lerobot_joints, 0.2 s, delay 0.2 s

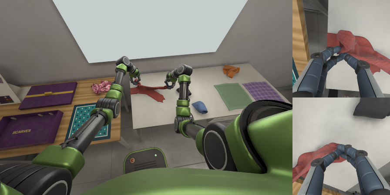R joints 16 21 98 32 -92 134, 607 -310 906, 0 0 -100, -78 -62 0, 0, tips 0 -5 145, 12 -2 145, -12 3 147. L joints -17 48 50 38 -86 108, 706 -34 905, 0 0 -100, 1 -100 0, 0, tips 0 3 146, 12 -9 148, -12 0 146. Torso joints 597. Base. Head -11 57. Camera 104 -15 1589, 53 -10 -84, -19 -98 0
{"right_j1.pos": 15.8, "right_j2.pos": 20.6, "right_j3.pos": 97.9, "right_j4.pos": 31.5, "right_j5.pos": -91.8, "right_j6.pos": 134.4, "right_grip.pos": 0, "right_thumb_x.pos": 0.0, "right_thumb_y.pos": -5.4, "right_thumb_z.pos": 144.6, "right_index_x.pos": 11.5, "right_index_y.pos": -1.6, "right_index_z.pos": 145.0, "right_middle_x.pos": -11.5, "right_middle_y.pos": 3.3, "right_middle_z.pos": 146.6, "left_j1.pos": -16.5, "left_j2.pos": 48.2, "left_j3.pos": 50.4, "left_j4.pos": 37.9, "left_j5.pos": -86.0, "left_j6.pos": 108.3, "left_grip.pos": 0, "left_thumb_x.pos": 0.0, "left_thumb_y.pos": 3.2, "left_thumb_z.pos": 145.8, "left_index_x.pos": 11.5, "left_index_y.pos": -9.0, "left_index_z.pos": 147.5, "left_middle_x.pos": -11.5, "left_middle_y.pos": 0.3, "left_middle_z.pos": 145.7, "t1.pos": 596.9, "forward.pos": 0.0, "left.pos": 0.0, "turn_left.pos": 0.0, "pan.pos": -10.8, "tilt.pos": 57.0}

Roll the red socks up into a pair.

{"right_j1.pos": 16.0, "right_j2.pos": 20.9, "right_j3.pos": 97.5, "right_j4.pos": 31.6, "right_j5.pos": -91.8, "right_j6.pos": 134.1, "right_grip.pos": 0, "right_thumb_x.pos": 0.0, "right_thumb_y.pos": 18.2, "right_thumb_z.pos": 130.2, "right_index_x.pos": 11.5, "right_index_y.pos": -18.0, "right_index_z.pos": 135.6, "right_middle_x.pos": -11.5, "right_middle_y.pos": -17.3, "right_middle_z.pos": 135.7, "left_j1.pos": -16.5, "left_j2.pos": 48.7, "left_j3.pos": 49.9, "left_j4.pos": 38.2, "left_j5.pos": -85.6, "left_j6.pos": 108.6, "left_grip.pos": 0, "left_thumb_x.pos": 0.0, "left_thumb_y.pos": -23.1, "left_thumb_z.pos": 129.2, "left_index_x.pos": 11.5, "left_index_y.pos": 13.9, "left_index_z.pos": 135.9, "left_middle_x.pos": -11.5, "left_middle_y.pos": 17.4, "left_middle_z.pos": 135.7, "t1.pos": 596.9, "forward.pos": 0.0, "left.pos": 0.1, "turn_left.pos": 0.0, "pan.pos": -10.8, "tilt.pos": 57.0}
